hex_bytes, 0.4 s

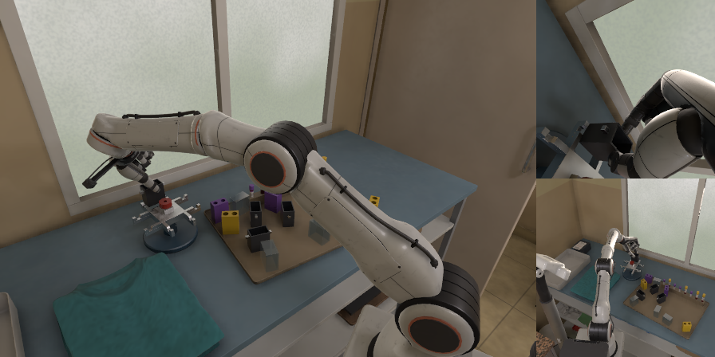R -346 551 868, 38 86 33, -68 2 73, 16, tips 21 40 176, 21 91 178, 9 64 89, -14 60 79, -31 60 72. Base. Camera 709, 1 52 85, 100 -1 0

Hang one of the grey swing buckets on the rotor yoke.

813806830800800800FDE800800800800800800800800800800800800800800800800800800
